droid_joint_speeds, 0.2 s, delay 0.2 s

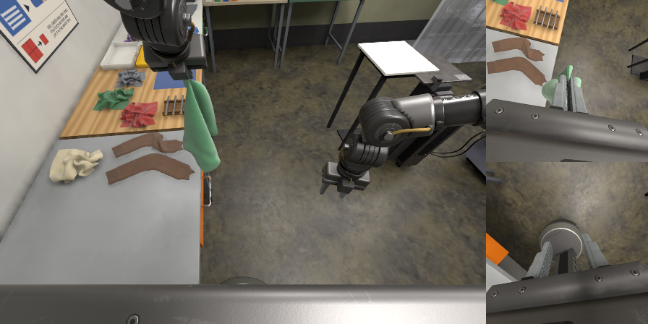R joints 96 40 -122 121 -63 -10 0, 421 -281 1039, -1 0 -100, -23 -97 0, 50. L joints 132 14 -118 113 -67 -6 13, 587 137 1339, 61 7 -79, 12 -99 0, 5. Torso joints 932. Base. Head 0 54. Camera 123 0 1618, 58 0 -81, 0 -100 0

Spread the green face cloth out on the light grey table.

[0.00, 0.00, 0.00, 0.00, 0.00, 0.00, 0.00, 0.55, 0.00, 0.00, 0.00, 0.00, 0.00, 0.00, 0.00, 1.00, 0.000, 0.000, 0.000, 0.00, 0.00, 0.00]
